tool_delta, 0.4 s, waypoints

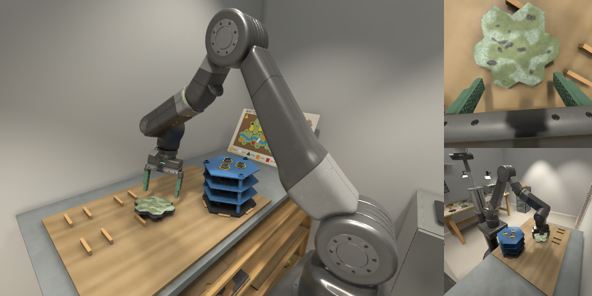R -194 389 651, -14 98 -16, -98 -12 15, 103. Base. Camera 458, 2 32 95, 100 -5 0

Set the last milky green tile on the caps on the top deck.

R499500534 B500500500
